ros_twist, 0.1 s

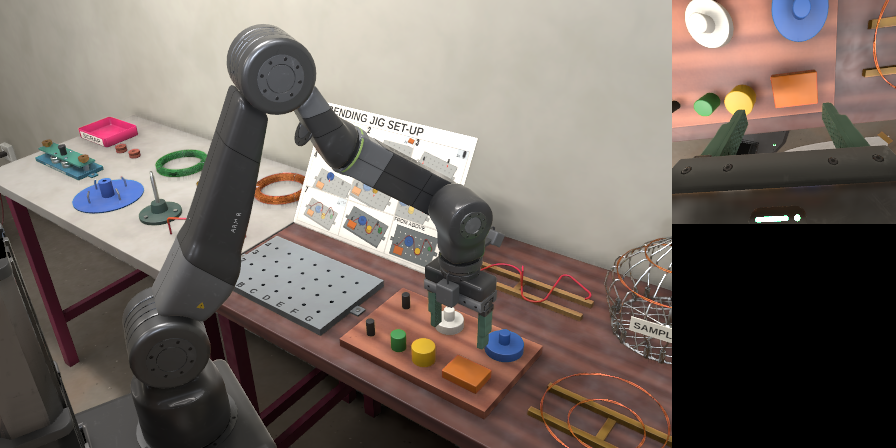R 517 -122 119, 0 0 -100, 33 -95 -1, 84. Base. Camera -48 -874 881, 37 78 -50, 88 -46 -8

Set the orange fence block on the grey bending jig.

twist: {linear: {x: 0.015, y: -0.045, z: -0.129}, angular: {x: -0.02, y: -0.01, z: 0.06}}
gripper: {position: 0.084}
cmd_vel: {linear: {x: 0.000, y: 0.000}, angular: {z: 0.00}}
